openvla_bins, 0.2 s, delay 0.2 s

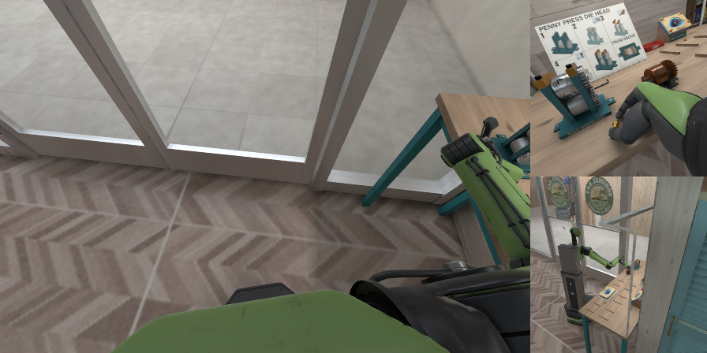R 643 -24 639, 54 -9 83, 69 61 -38, 11, tips 16 28 124, 16 66 125, 7 44 74, -10 40 66. Base. Head -8 58. Camera 540, 0 -53 -85

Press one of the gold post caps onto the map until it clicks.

128 128 128 128 128 128 0 128 130 127 129 126 127 128 128 127 128 128 127 128 128 128 128 128
